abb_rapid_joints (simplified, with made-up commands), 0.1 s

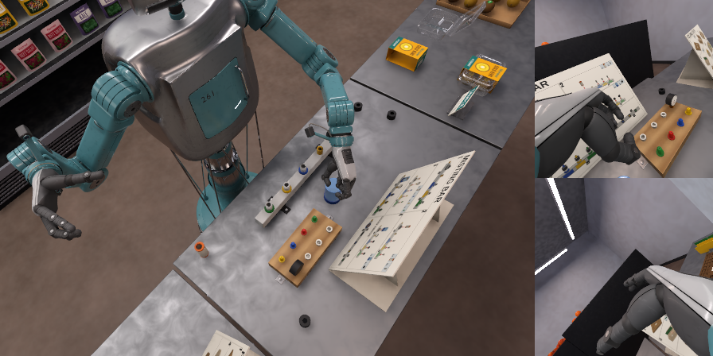R joints -20 30 88 143 85 -62 86, 278 -468 501, 86 51 6, 51 -86 2, 96, tips 15 -12 123, 21 106 124, 4 106 125. L joints 50 18 -49 89 45 -57 35, 545 -7 164, -6 -44 -90, -93 35 -11, 18, tips 17 -23 107, 17 -68 108, 6 -44 74. Torso joints 400. Base. Camera 775 -449 1049, -39 35 -85, 76 64 -9
T_ROB_R: MoveAbsJ [-19.7,30.1,88.4,143.0,85.5,-61.6,86.3], v10, fine, tool0;
T_ROB_R: g_MoveTo 96.0;
T_ROB_R: Set_thumb [15.0,-12.0,123.1];
T_ROB_R: Set_index [21.2,105.6,124.3];
T_ROB_R: Set_middle [4.0,106.3,125.3];
T_ROB_L: MoveAbsJ [49.5,18.5,-49.1,88.8,45.5,-57.2,34.8], v10, fine, tool0;
T_ROB_L: g_MoveTo 18.3;
T_ROB_L: Set_thumb [17.0,-22.7,106.6];
T_ROB_L: Set_index [17.1,-68.0,107.7];
T_ROB_L: Set_middle [6.5,-44.0,74.3];
Set_torso [400.3];
Set_base [0.0,0.0,0.0];

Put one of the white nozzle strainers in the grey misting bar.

T_ROB_R: MoveAbsJ [-19.7,30.1,88.5,143.0,85.6,-61.6,86.2], v10, fine, tool0;
T_ROB_L: MoveAbsJ [54.6,10.0,-56.8,75.5,38.7,-58.5,29.2], v600, fine, tool0;
T_ROB_L: g_MoveTo 16.9;
T_ROB_L: Set_thumb [17.0,-23.3,106.0];
T_ROB_L: Set_index [17.2,-66.4,107.4];
T_ROB_L: Set_middle [6.5,-43.0,74.4];
